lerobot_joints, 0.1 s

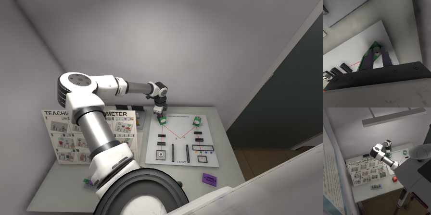R joints -24 107 117 104 79 61 -126, 698 -182 43, 0 0 -100, 79 -61 0, 24. Torso joints 685. Base. Head -20 48. Camera 244 -27 655, 63 -23 -74, -34 -94 0
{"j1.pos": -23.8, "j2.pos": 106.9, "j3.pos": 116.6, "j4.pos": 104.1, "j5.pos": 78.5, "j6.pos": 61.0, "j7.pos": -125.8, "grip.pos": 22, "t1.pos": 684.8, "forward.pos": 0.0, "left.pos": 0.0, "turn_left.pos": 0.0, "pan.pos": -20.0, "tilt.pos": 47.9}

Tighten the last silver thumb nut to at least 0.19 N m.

{"j1.pos": -24.7, "j2.pos": 105.4, "j3.pos": 115.0, "j4.pos": 104.2, "j5.pos": 80.1, "j6.pos": 62.6, "j7.pos": -99.2, "grip.pos": 13, "t1.pos": 684.9, "forward.pos": 0.0, "left.pos": 0.1, "turn_left.pos": 0.0, "pan.pos": -20.0, "tilt.pos": 47.9}
